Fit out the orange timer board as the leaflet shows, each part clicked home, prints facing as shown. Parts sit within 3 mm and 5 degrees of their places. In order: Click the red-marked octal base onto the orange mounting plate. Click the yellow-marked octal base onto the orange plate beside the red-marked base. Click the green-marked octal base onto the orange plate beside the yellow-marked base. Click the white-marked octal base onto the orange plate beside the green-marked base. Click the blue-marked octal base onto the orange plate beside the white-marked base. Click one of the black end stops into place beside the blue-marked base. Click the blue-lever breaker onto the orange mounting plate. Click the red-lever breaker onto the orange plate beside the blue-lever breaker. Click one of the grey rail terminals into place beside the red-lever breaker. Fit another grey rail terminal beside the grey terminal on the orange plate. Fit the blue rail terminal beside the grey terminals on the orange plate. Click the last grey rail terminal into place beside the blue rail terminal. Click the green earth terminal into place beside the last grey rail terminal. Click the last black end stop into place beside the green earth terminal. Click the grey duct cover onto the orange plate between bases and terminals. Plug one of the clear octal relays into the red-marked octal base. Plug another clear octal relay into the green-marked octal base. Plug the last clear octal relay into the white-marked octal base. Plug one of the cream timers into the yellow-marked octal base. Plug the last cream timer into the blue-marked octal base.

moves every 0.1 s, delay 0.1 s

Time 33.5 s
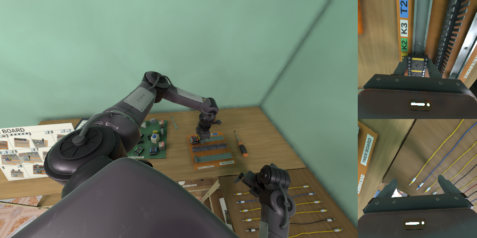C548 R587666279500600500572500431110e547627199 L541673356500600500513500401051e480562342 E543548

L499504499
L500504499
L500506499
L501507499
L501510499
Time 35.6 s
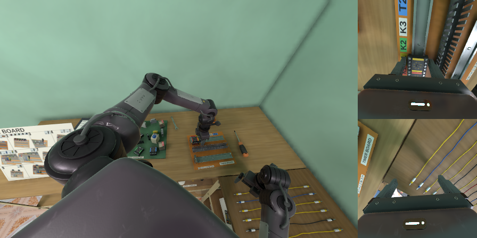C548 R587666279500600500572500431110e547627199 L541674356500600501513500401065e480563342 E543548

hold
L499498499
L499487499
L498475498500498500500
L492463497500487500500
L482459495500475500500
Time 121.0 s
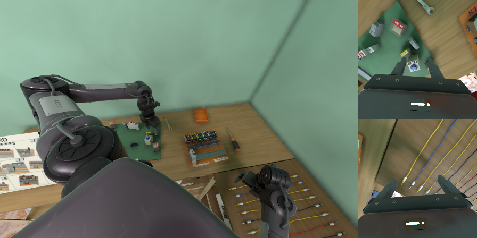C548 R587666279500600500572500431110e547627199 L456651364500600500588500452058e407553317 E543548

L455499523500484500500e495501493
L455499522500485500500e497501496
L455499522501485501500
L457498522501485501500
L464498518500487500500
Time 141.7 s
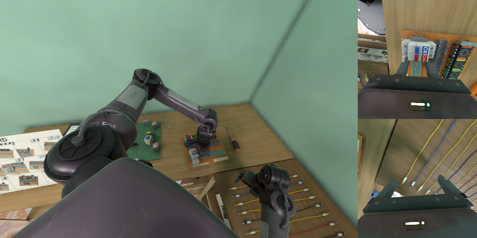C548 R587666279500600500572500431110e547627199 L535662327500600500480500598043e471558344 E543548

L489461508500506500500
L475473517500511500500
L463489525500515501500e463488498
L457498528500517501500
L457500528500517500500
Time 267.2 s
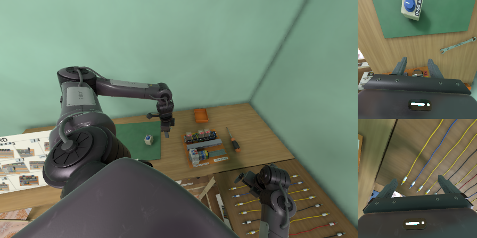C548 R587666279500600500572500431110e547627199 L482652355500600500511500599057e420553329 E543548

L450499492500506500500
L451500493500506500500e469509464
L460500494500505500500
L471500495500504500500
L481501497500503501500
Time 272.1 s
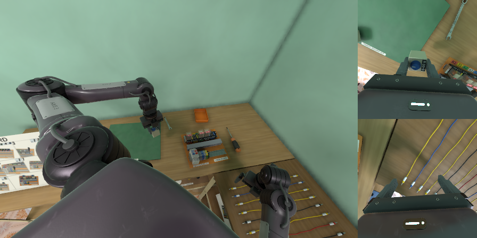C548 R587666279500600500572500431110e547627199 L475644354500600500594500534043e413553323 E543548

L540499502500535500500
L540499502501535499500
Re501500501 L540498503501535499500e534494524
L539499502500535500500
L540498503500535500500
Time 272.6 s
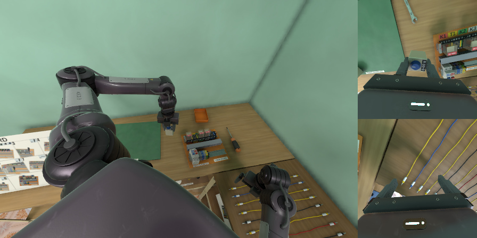C548 R587666279500600500572500431110e547627199 L497644356500600500595500467043e431551336 E543548

L540499502500535500500
L540498503501535499500
L539499502500535499500
L539499502500535500500
L539499502501534500500e541494508
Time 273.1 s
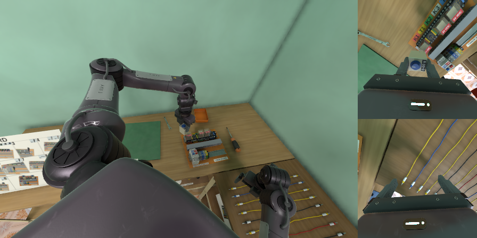C548 R587666279500600500572500431110e547627199 L519644358500600500554500416043e451550343 E543548

L533500502501528500500e535494505
L524501501500521500500
L513503500500514500500
L506504499500507499500
L502504499
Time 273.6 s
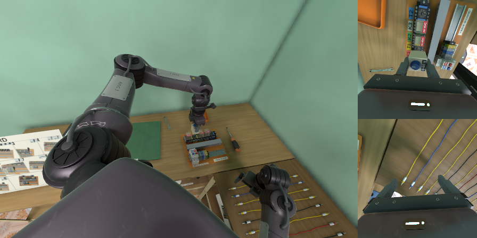C548 R587666279500600500572500431110e546627199 L530646359500600500521500402043e463549345 E543548

L501503499500501500500
hold
L501500498
hold
hold
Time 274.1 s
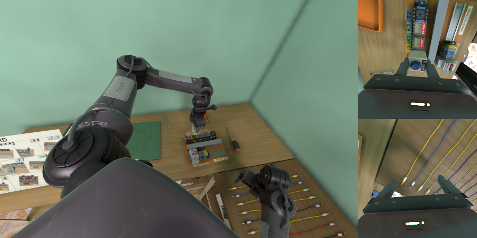C548 R587666279500600500572500431110e547627199 L531647359500600500520500402043e464549345 E543548

hold
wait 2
L499501499
L499504499
L499508499
L500511498
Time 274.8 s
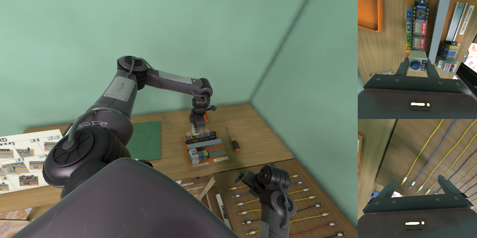C548 R587666279500600500572500431110e547627199 L530650359500600500520500402043e464550345 E543548

L500516498
L501519499
L501516499
L501510498
L500505498
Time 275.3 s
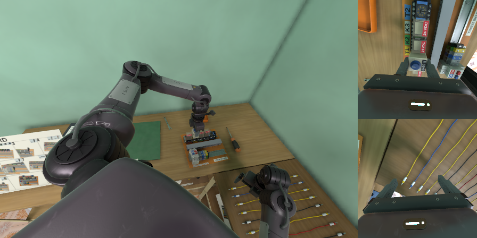C548 R587666279500600500572500431110e547627199 L531658359500600500520500402043e467554345 E543548

L500503499
L499501499
L498500498
L497500498
L497500498
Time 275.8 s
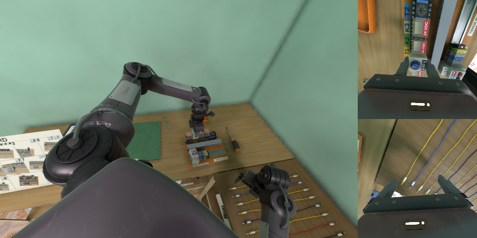C548 R587666279500600500572500431110e547627199 L530659359500600500520500402043e466555345 E543548

L499500498
L500500499
L501500499
L502501499
L501503499
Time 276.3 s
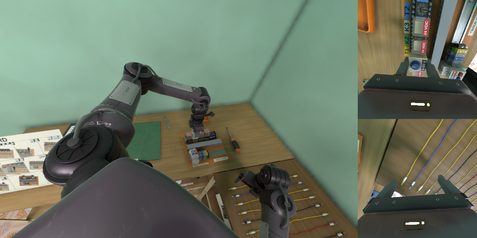C548 R587666279500600500572500431110e547627199 L531660359500600500520500402043e467555345 E543548

L500505499
L500510498
L500514498
L500513498
hold
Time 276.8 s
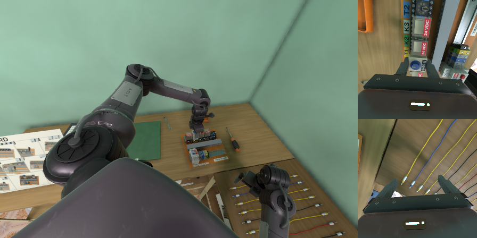C548 R587666279500600500572500431110e547627200 L531662360500600501520501402043e468556346 E543548

L500509499
L500508499
L500503499
L500498499
L500497499
hold
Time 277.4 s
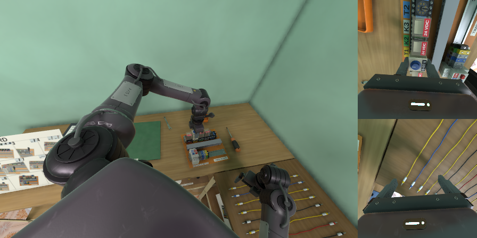C548 R587666279500600500572500431110e547627199 L530662359500600500520500402043e467556344 E543548

hold
hold
L500497499501500500514
hold
hold
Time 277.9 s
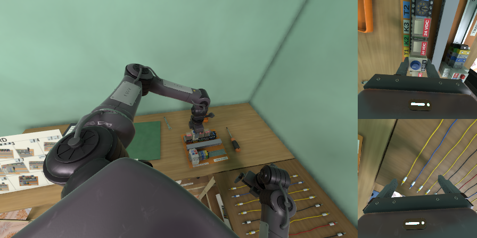C548 R587666279500600500572500431110e546627199 L530662359500600500520500402043e467556344 E543548

hold
hold
hold
L500498498
L500487498
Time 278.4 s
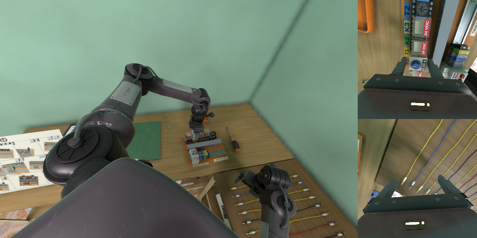C548 R587666279500600500572500431110e547627199 L530660359500600500520500402057e467556345 E543548

L497475497
L482471494500499500500
L466474489500498500500e464486497
L454484486500498500500
L448495485499498500500
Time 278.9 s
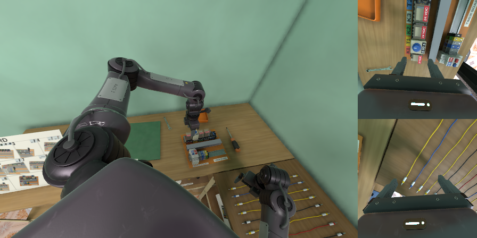C548 R587667279500600500572500431110e547627199 L515649355500600501522501403057e451550343 E543548

L446500485499498500500
L447500484500497500500
L447499483500497501500
L447499484500498501500
L447499485500498500500
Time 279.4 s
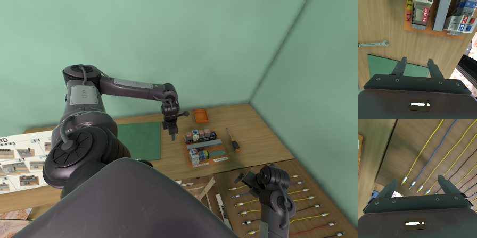C548 R587667279500600500572500431110e547627199 L485649347500600500527500404057e422553331 E543548

L446500484500498500500
L447500484500498501500e459511455
L447500484499498501500e463507453
L448499484499497500500e469497452
L446499484500497500500e474489450
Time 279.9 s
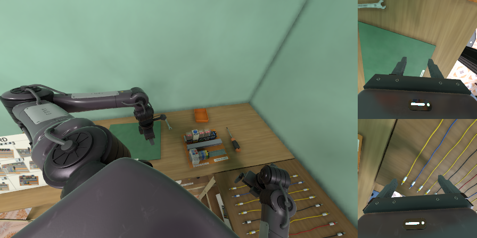C548 R587666279500600500572500431110e547627199 L459649340500600500531499405057e400555305 E543548

L447499485e480486451
L447499485500498501500e485482454
L447499485500497501500e490485457
L447500485500497500500
L447500485
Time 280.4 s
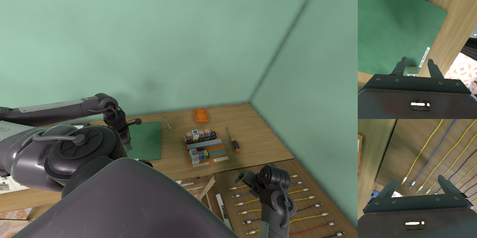C548 R587666279500600500572500431110e548627200 L427649332500600500535500406057e392547279 E543548

L448500485500498500500e499489466
L458504487e500496476
L471508490500498500500e501493490
L484509494e501491501
L494507498e501493507
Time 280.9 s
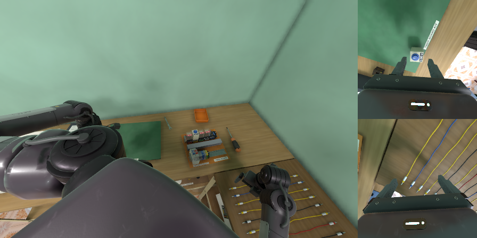C548 R588666279500600500572500431110e548627200 L410652328501600500538499407057e392542269 E543548

L499504499
L500502498
L500500498
hold
hold
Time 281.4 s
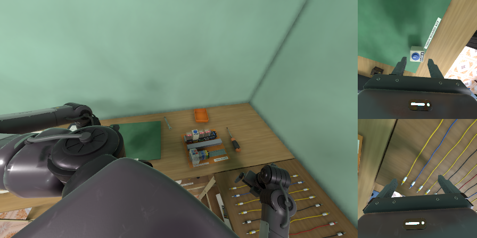C548 R587666279500600500572500431110e548627200 L410653328500600500538499407057e392541270 E543548

hold
hold
hold
L501499499
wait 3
L500509499
L500519500
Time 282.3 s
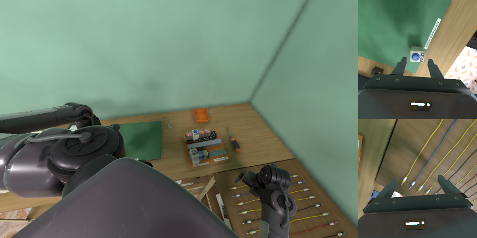C548 R587666279500600500572500431110e548627200 L410655328500600500538500407057e392541271 E543548

L500523500
L500522499501499501500e499511509
L500516498e499509504
L500508498e500505505
L500503498e500503503
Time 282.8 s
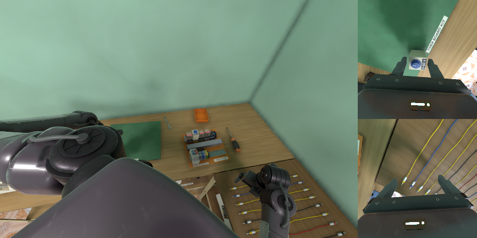C548 R588666279500600500572500431110e548627200 L410665328500600500538500408057e391546276 E543548

hold
hold
L500499499
hold
hold
L500499499500500500460
L500499499500500500460
L500499499500500500460
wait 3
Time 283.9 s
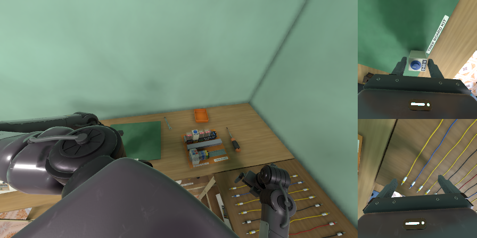C548 R588666279500600500572500431110e548627200 L410666328500600500538500408057e391546276 E543548

hold
L500500499500500500460
L500500499500500500490
L500500499500500500490
L500500499500500500490
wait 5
L500487498
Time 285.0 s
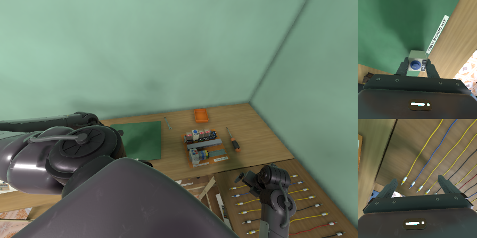C548 R587666279500600500572500431110e548627200 L410666328500600500538500408043e391546276 E543548

L501473499
L503460499500501500500e501485483
L508453500500502500500e502486484
L521457503500502500500e502489495
L534467507e501496509
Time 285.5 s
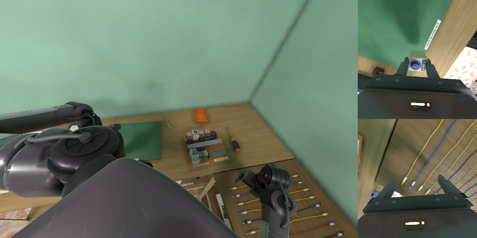C548 R588666279500600500572500431110e548627200 L412647329500600500537500407043e392539269 E543548

L544482511500502500500e499504521
L549493513e500509533
L551498512500502499500e503511541
L551499512500502499500e505512543
L551498512500502500500e511507550
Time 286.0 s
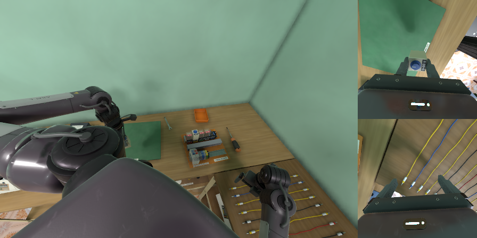C548 R587667279500600500572500431110e548627199 L437641335500600500534500406043e393543287 E543548

L551498511e516505552
L552499511500502500500
L551499511
L550499512501502499500
L550499512
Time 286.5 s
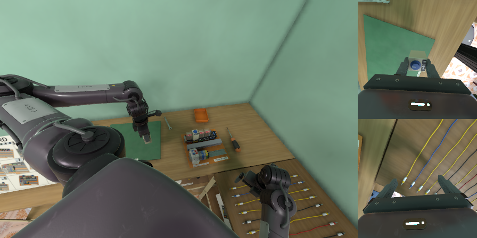C548 R587666279500600500572500431110e547627199 L468640343500600500530500405043e405549314 E543548

L551499511500502500500
L551499511
L551499512501501500500e542512536
L550498512501502500500e546508532
L551498512e547505528
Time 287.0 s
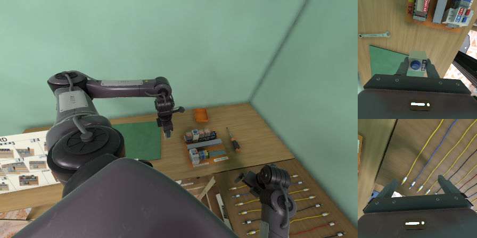C548 R587666279500600500572500431110e547627199 L493641349500600500528500404043e427556334 E543548

L551499510500502500500e550498525
L551498511e551490521
Re501500502 L550498512500502499500e553486516
Re501499503 L550499512e554483512
L550498512501502500500e558480507
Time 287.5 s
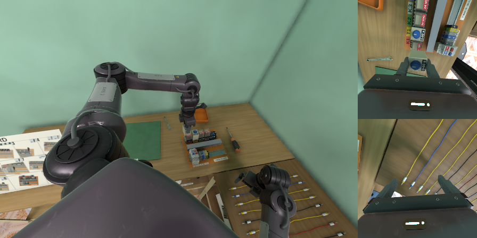C548 R587666279500600500572500431110e547627199 L521641355500600499525499403043e455551344 E543548

L550498512501502500500e559482502
L551498512501502499500e558489497
L550498511e557500493
L549500511501501499500
L543512509501502499500
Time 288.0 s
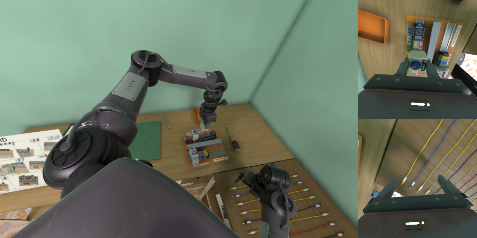C548 R587667279500600500572500431110e546627199 L552641363500600500522500402043e485547342 E543548

L534524507
L519529503500501500500
L506528501
L498521499
L497513498
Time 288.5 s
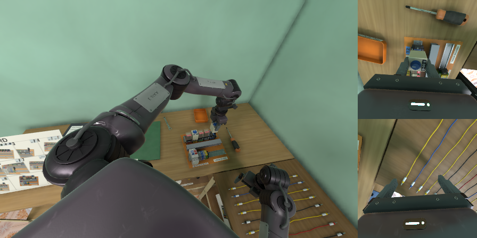C548 R586667279500600500572500431110e546627199 L561654366500600500520500402043e499556336 E543548

L498506498
L499503498
L500501498
hold
L499499499
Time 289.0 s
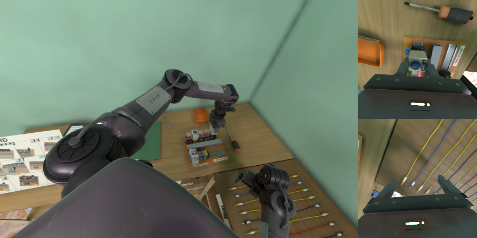C548 R586667279500600500572500431110e546627199 L561657365500600500520500402043e499557336 E543548

hold
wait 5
L498499498
hold
hold
hold
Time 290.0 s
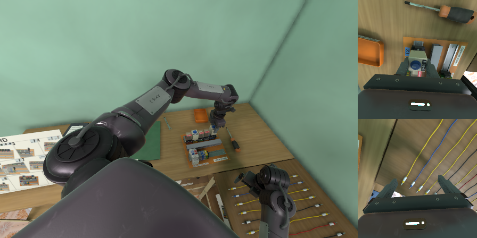C548 R586667279500600500572500431110e546627199 L561658365500600500520500402043e499557336 E543548

L497501497
L496503496
L497504497
L498502499
L497501499
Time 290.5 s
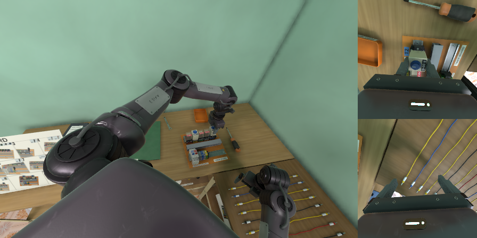C548 R586667279500600500572500431110e546627199 L560659365500600500520500402043e498558337 E543548

L497500498
L496500498
L496500498
L498500498
L500500498
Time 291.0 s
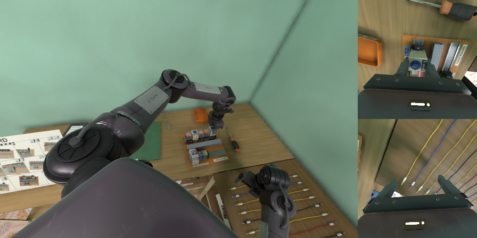C548 R586667279500600500572500431110e546627199 L560660365501600500520500402043e497558337 E543548

L501501499
L501501499
L500502499
L499505499
L499510499
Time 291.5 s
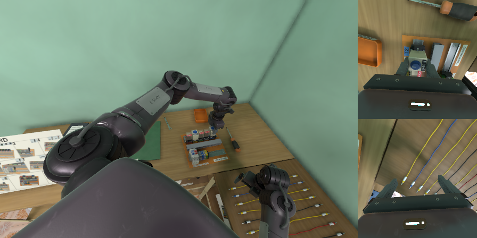C548 R587667279500600500572500431110e546627199 L560661365500600500520500402043e499559337 E543548

L499514498
L499513498
hold
hold
hold
L499503499
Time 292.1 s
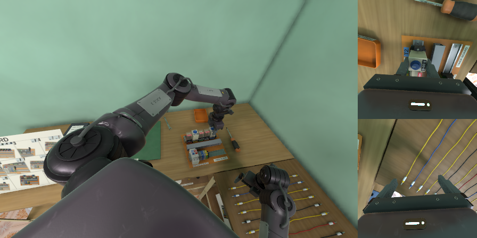C548 R587667279500600500572500431110e547627200 L560662366500600500520500402043e500560337 E543548

L499498499
L499497498
hold
hold
hold
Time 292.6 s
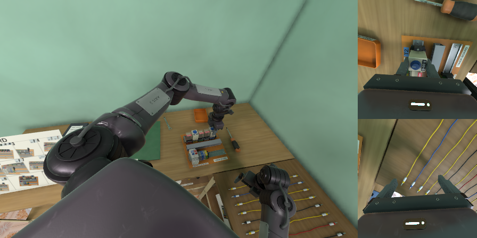C548 R586667278500600500572500431110e546627199 L560662365500600500520500402043e498559336 E543548

L499497498500500500523
hold
hold
hold
L499499499
hold
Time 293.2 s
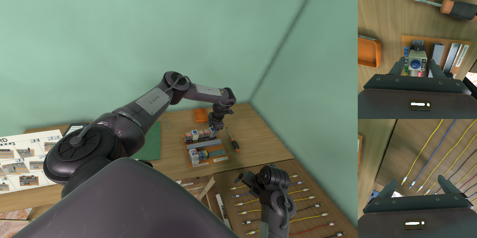C548 R586667279500600500572500431110e546627199 L560661365500600500520500402066e498559337 E543548

L499498499
L499489498
L499477498
L497465499
L495457500
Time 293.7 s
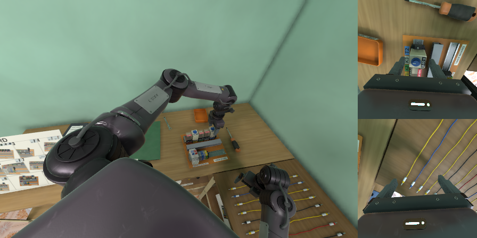C548 R586667279500600500572500431110e546627199 L559655365500600500520500402066e495554338 E543548

L488456503
L482458506
L477461508e481475504
L475464509e480473502
L478470507e485477500
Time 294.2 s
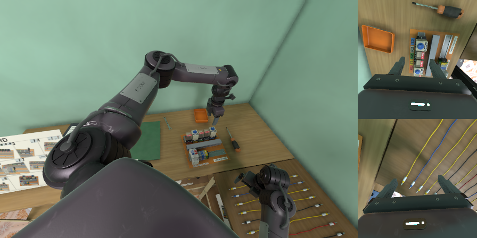C548 R586667279500600500572500431110e546627199 L551632368500600500520500402066e483540341 E543548

L484477505e491484499
L490485502
L495492500
L498496499
hold
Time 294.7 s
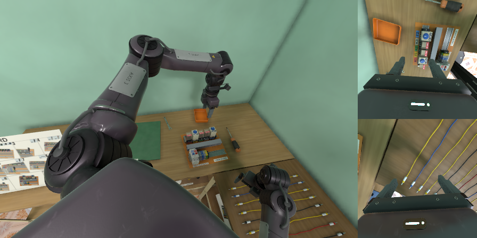C548 R587666279500600500572500431110e546627199 L545623371500600500520500402066e479535341 E543548

hold
hold
hold
L493505494500500500482
L485513490
L477519486
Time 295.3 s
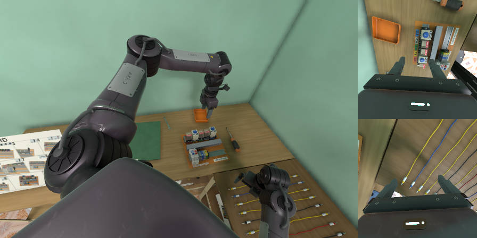C548 R586667279500600500572500431110e546627199 L540627369500600500520500402065e475536342 E543548

L472523483
L470526481
L470527481
L472527482
L475527483
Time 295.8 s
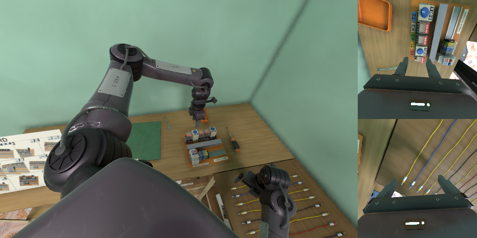C548 R587666279500600500572500431110e547627199 L526640361500600500520500402048e460542344 E543548

L481525487
L488521492
L495514496
L499508497
hold
